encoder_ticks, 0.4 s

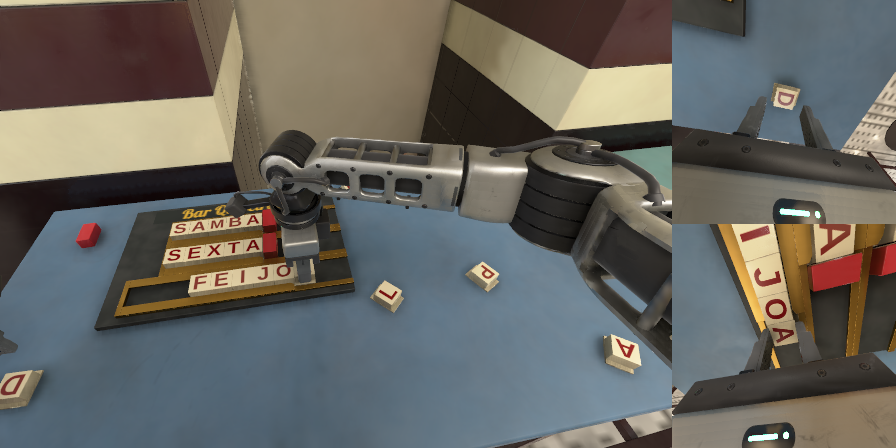R joints 76 2 -91 75 -103 85 -26, 440 55 38, 0 0 -100, 99 17 0, 33. L joints 89 105 -105 126 81 -77 120, 261 428 66, 0 0 -100, -99 -14 0, 48. Torso joints 414. Base. Head 0 46. Camera 121 0 468, 70 0 -72, 0 -100 0
2917,2074,1010,2901,880,3014,1750,33,3065,3238,849,3476,2967,1174,3415,48,414,0,0,2048,2048,2570

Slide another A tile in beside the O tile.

2915,2008,1008,2843,880,3013,1757,22,3019,3212,793,3447,2923,1267,3426,48,414,0,0,2048,2047,2570
